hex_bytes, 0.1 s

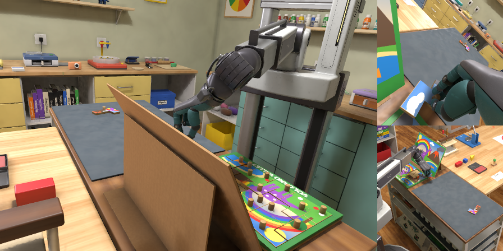R 12 280 659, -3 100 -3, -76 0 65, 5, tips 15 36 122, 24 56 122, 6 55 123, -8 30 73, -17 31 65. Base. Camera 360, 3 34 94, 100 -9 0

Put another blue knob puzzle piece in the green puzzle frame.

7F56CE80580A8088A0FFF800800800800800800800800800800800800800800800800800800
